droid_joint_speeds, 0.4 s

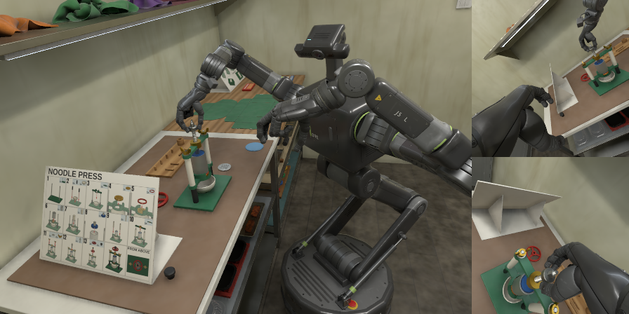R joints 147 43 -114 106 90 -82 75, 514 -207 292, -1 0 -100, 96 -29 -1, 27, tips 16 25 125, 24 67 126, 6 67 126, -9 40 62, -21 39 56. L joints 127 69 -72 108 111 -73 7, 441 237 384, 22 -20 -95, -71 64 -30, 66, tips 15 -6 124, 24 -87 125, 7 -88 125, -10 -41 66, -21 -39 60. Torso joints 189. Base. Camera 830 823 736, -36 -80 -48, -88 46 -10

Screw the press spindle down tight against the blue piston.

[-0.41, 0.39, 0.42, -0.27, 0.70, 0.51, -2.38, 0.63, -0.001, -0.010, 0.000, 0.000, 0.010, 0.000, 0.000, 0.010, 0.000, 0.000, 0.000, 0.005, -0.001, 0.000, 0.005, -0.01, 0.01, 0.00, 0.00, 0.00, 0.01, -0.01, 0.31, 0.000, 0.000, 0.000, 0.000, 0.000, 0.000, 0.000, 0.000, 0.000, 0.000, 0.000, 0.000, 0.000, 0.000, 0.000, 0.001, 0.000, 0.000, 0.000]
